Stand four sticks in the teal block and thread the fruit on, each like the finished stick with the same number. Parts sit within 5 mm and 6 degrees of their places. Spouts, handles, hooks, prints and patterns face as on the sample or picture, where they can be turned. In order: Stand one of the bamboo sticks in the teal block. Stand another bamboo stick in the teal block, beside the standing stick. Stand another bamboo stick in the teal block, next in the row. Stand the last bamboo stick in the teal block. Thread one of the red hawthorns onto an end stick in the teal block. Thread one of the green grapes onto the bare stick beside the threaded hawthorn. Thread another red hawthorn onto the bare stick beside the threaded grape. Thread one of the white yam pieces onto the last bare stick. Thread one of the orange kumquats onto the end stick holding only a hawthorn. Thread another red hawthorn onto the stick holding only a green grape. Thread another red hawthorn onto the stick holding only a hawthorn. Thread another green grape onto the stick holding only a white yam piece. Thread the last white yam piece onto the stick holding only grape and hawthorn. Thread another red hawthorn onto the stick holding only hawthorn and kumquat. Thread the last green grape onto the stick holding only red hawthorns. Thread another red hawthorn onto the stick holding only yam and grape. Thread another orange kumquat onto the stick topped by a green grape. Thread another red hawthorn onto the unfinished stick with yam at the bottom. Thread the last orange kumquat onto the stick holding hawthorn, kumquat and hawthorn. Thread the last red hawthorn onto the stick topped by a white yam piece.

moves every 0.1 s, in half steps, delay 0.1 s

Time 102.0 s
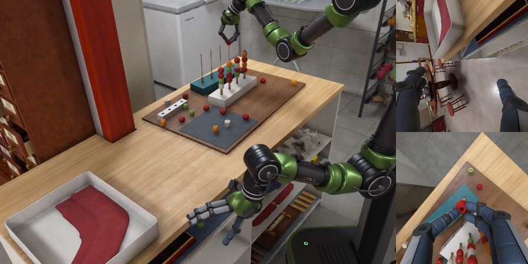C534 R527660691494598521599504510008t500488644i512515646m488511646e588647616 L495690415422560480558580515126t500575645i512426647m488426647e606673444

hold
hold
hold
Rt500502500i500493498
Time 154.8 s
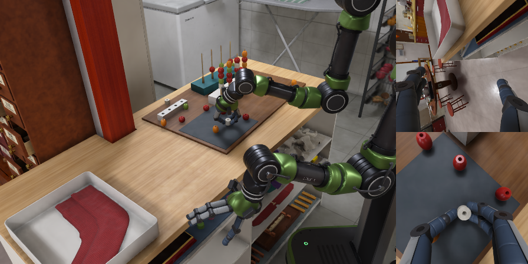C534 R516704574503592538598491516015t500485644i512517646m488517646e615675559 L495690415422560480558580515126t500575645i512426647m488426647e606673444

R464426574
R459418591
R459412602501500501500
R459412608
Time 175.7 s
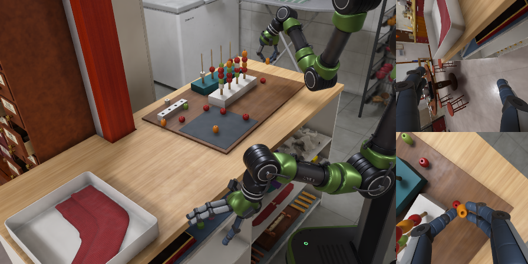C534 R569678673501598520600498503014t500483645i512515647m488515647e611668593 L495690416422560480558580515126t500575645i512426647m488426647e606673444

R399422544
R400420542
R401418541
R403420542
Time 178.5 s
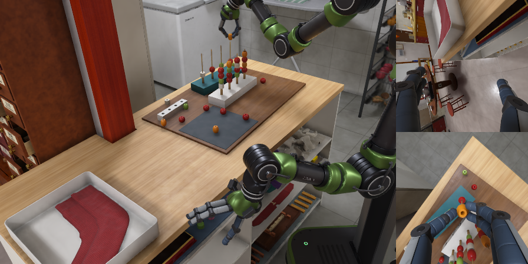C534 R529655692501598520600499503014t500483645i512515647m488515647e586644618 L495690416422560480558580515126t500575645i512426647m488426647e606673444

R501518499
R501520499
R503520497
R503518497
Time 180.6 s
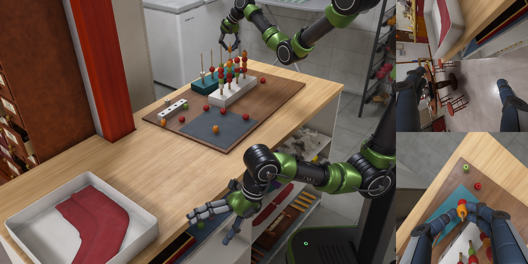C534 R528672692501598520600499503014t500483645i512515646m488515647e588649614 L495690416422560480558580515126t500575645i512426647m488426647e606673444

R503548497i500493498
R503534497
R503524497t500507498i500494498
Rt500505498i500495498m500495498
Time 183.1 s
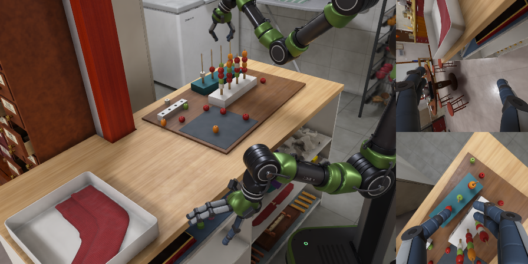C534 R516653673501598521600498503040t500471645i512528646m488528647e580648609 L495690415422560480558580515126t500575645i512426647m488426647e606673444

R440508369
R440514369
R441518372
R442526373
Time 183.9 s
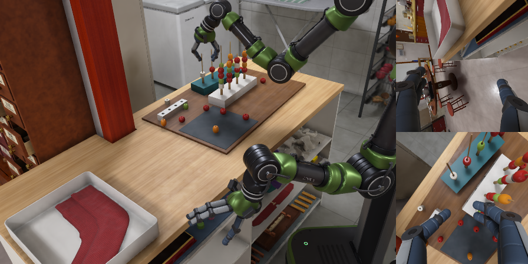C534 R496662631502598521600498503040t500471645i512528646m488528647e575657586 L495690415422560480558580515126t500575645i512426647m488426647e606673444

R476594401
R492606411
R506612422
R513614432
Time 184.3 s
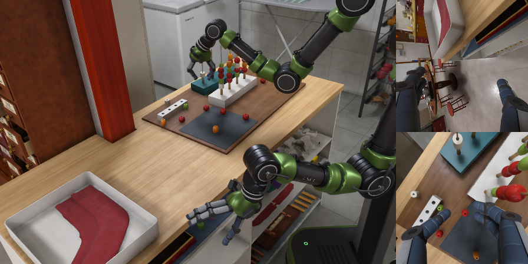C534 R493679616502598521600498503040t500471645i512528646m488528647e581663576 L495690415422560480558580515126t500575645i512426647m488426647e606673444

R516604443
R514584457
R511558472
R505530486
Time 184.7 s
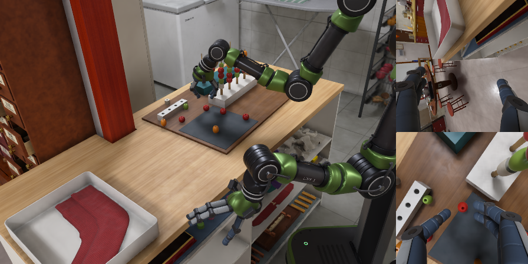C534 R495695608502598521600498503040t500471645i512528646m488528647e589668570 L495690415422560480558580515126t500575645i512426647m488426647e606673444

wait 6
R501498501
hold
hold
R501512501t500501500m500499500
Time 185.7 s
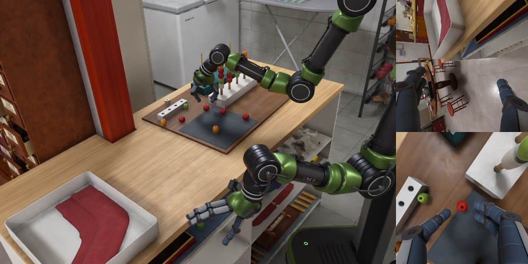C534 R495696607501598521600498503040t500471645i512528646m488528647e590668570 L495690415422560480558580515126t500575645i512426647m488426647e606673444

R501524501t500504499i500497500m500496499
R503538500t500501500i500500501m500499500
R503542500t500504500i500497500m500497500
R501538499t500501500i500498500m500499500
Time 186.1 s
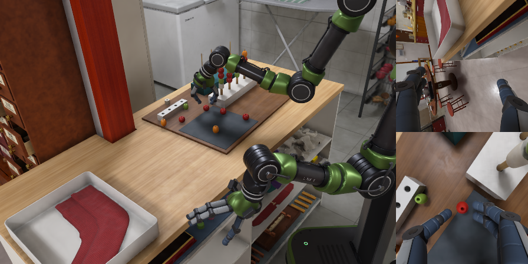C534 R495699608502598521600498503036t500473645i512527646m488526646e590668570 L495690415422560480558580515126t500575645i512426647m488426647e606673444

R501528499t500502500m500498500
R500516500t500499500i500500501m500501500
R503506500500498500500t500500501i500499500m500499500
hold
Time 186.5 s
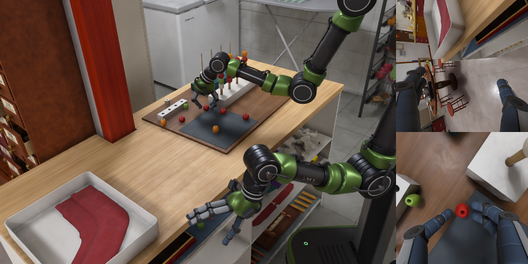C534 R495705607502598521600498503034t500474645i512526647m488525646e592669569 L495690415422560480558580515126t500575645i512426647m488426647e606673444

R503498500
hold
hold
Rt500506499i500495500m500496500
hold
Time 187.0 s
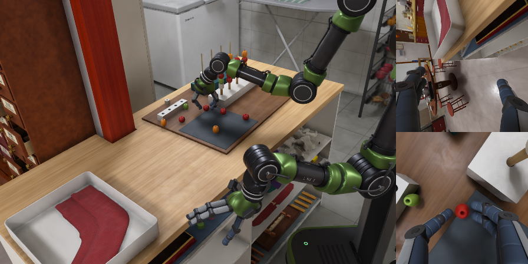C534 R495705607501598521600498504031t500475646i512524646m488524646e592669569 L495690415422560480558580515126t500575645i512426647m488426647e606673444

Rt500506500i500495500m500496500
Rt500505500i500495500m500496500
Rt500504500i500495500m500496500
Rt500501500i500495500m500499500
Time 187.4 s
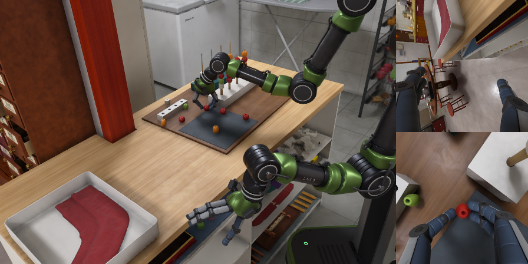C534 R495705607501598521600498504021t500481646i512519647m488520646e592669569 L495690415422560480558580515126t500575645i512426647m488426647e606673444

Rt500503499i500499499m500499499
Rt500506498i500497499m500497499
Rt500510496i500495497m500494498
Ri500494498
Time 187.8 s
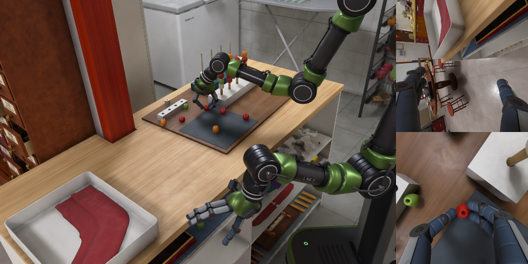C534 R495705607501598521600498504019t500483645i512518647m488520646e592669569 L495690415422560480558580515126t500575645i512426647m488426647e606673444

R501490499t500508497i500493498m500493498
R500474500t500507498
R500452506
R497432517
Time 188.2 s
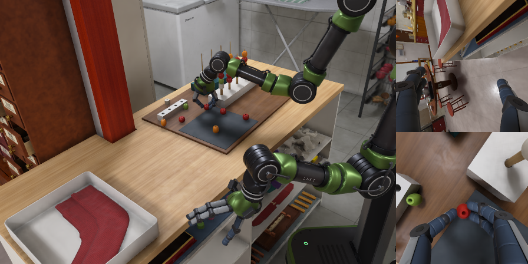C534 R495703607501598521600498504018t500483645i512518646m488519646e592669570 L495690415422560480558580515126t500575645i512426647m488426647e606673444

R496414533
R494398550
R494390567
R494390581
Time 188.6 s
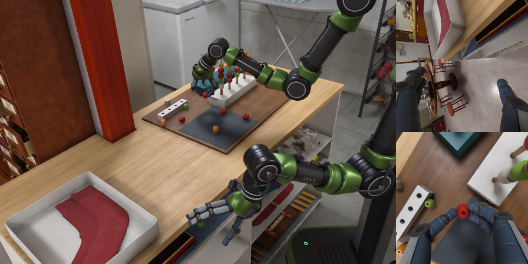C534 R494689613501598521600498504018t500483645i512517646m488519646e587667572 L495690415422560480558580515126t500575645i512426647m488426647e606673444

R497396592500502500500
R497402600
R503408606
R507414610
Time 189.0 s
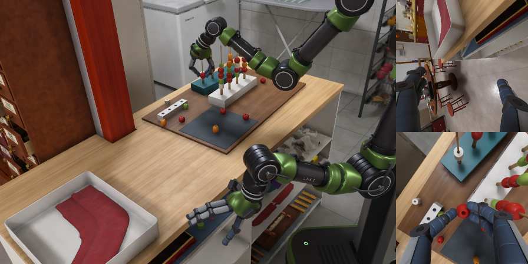C534 R493670631501598521600498503018t500483645i512517646m488519646e576658584 L495690415422560480558580515126t500575645i512426647m488426647e606673444

R517420614
R528424614501500501500
R544432613
R558440610
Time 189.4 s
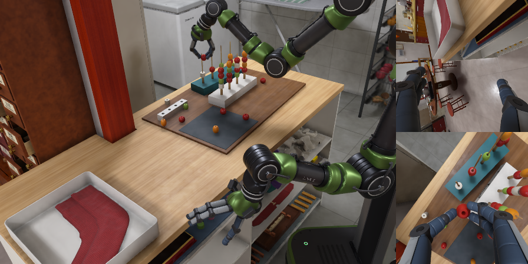C534 R496658650501598521600498503018t500483645i512517646m488519646e572650596 L495690415422560480558580515126t500575645i512426647m488426647e606673444

R566454607
R569468604
R559482594
R545496577
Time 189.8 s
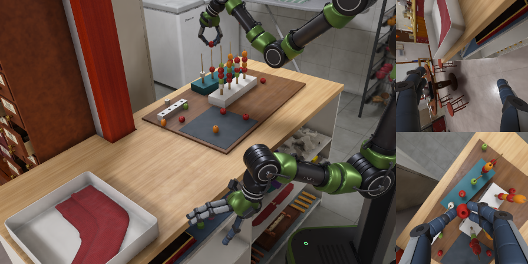C534 R507652668501598521600499503018t500483645i512517646m488519646e575646607 L495690416422560480558580515126t500575645i512426647m488426647e606673444

R527504552
R514504528
hold
hold
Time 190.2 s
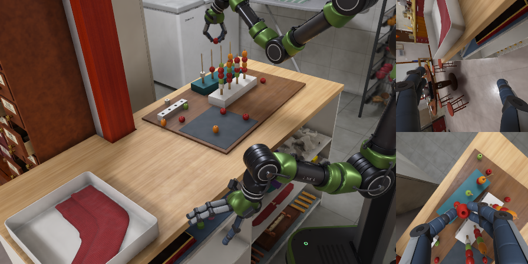C534 R510653675501598521600498503018t500483645i512517646m488519646e576644610 L495690416422560480558580515126t500575645i512426647m488426647e606673444

hold
hold
R503498497
hold
R503498494
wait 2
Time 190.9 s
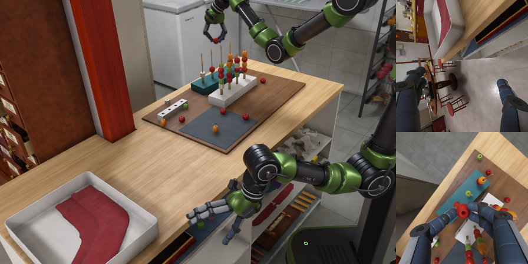C534 R510653675501598521600498503018t500483645i512517646m488519646e576645610 L495690416422560480558580515126t500575645i512426647m488426647e606673444

hold
R509498506
R517498514
R526502525
R533504532
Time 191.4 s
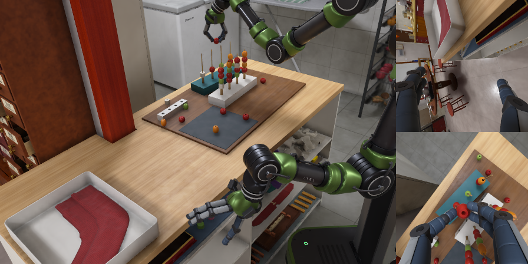C534 R511653675501598521600498503018t500483645i512517646m488519646e577645610 L495690416422560480558580515126t500575645i512426647m488426647e606673444

R530508529
R524510524
R514514511
R507514504
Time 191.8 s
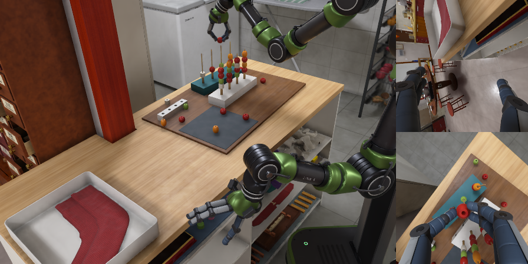C534 R516655681501598521600498503018t500483645i512517646m488519646e580645613 L495690416422560480558580515126t500575645i512426647m488426647e606673444

R503514500
R501514499
R503516497
R503518497
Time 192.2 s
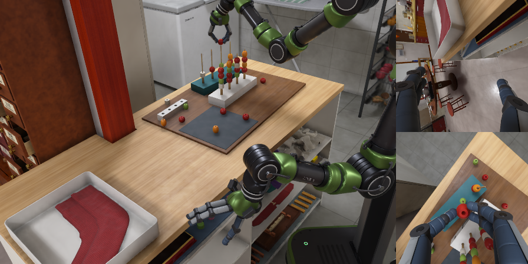C534 R516658681501598521600498503018t500483645i512517646m488519646e580646612 L495690416422560480558580515126t500575645i512426647m488426647e606673444

R503520497
R503522497
R501524499
R501524499
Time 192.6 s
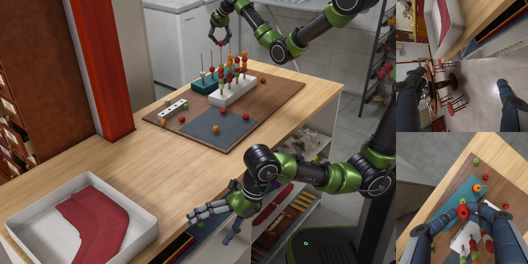C534 R516659681501598522600499503017t500483645i512517646m488519646e581647611 L495690415422560480558580515126t500575645i512426647m488426647e606673444

R501522499
hold
R503518500
hold
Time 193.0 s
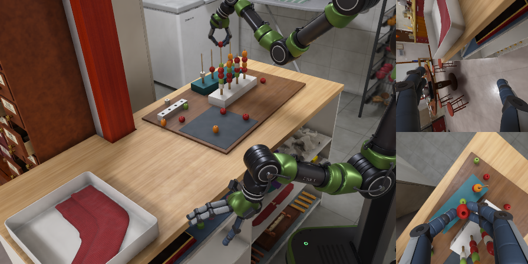C534 R516660681500598522600499503017t500483645i512517646m488518646e581647611 L495690415422560480558580515126t500575645i512426647m488426647e606673444

hold
hold
R504522499
R504528499
R504536499
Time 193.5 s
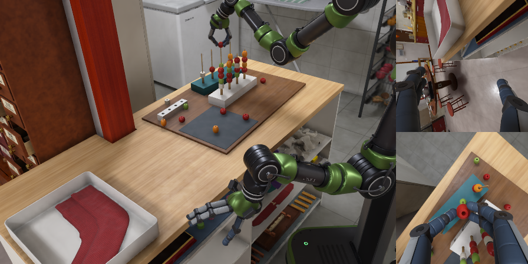C534 R516661681500598522600499503017t500483645i512517646m488518646e581647611 L495690415422560480558580515126t500575645i512426647m488426647e606673444

R503540500
R503536500
hold
hold
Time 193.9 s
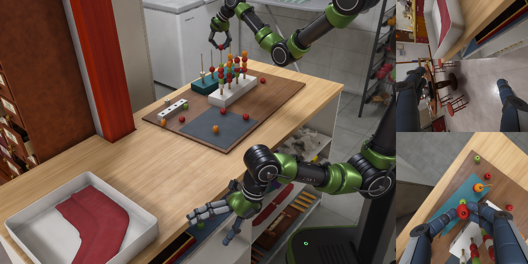C534 R516665681500598522600499503017t500483645i512517646m488518646e582648610 L495690415422560480558580515126t500575645i512426647m488426647e606673444

hold
hold
R503522500
R503528500
R503538500
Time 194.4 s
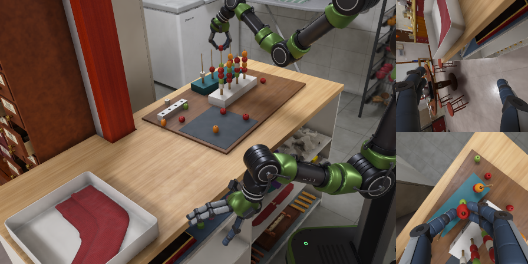C534 R516665681500598522600499503017t500483645i512517646m488518646e582649610 L495690415422560480558580515126t500575645i512426647m488426647e606673444

R503544497
R503552497
R503558497
R503564500
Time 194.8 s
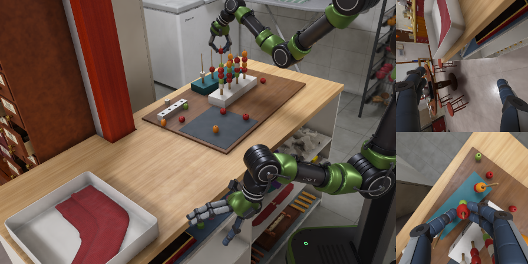C534 R516671681500598522600499503017t500483645i512517646m488518646e583650608 L495690415422560480558580515126t500575645i512426647m488426647e606673444

R503566500
R504566499
R504562499
R504552499
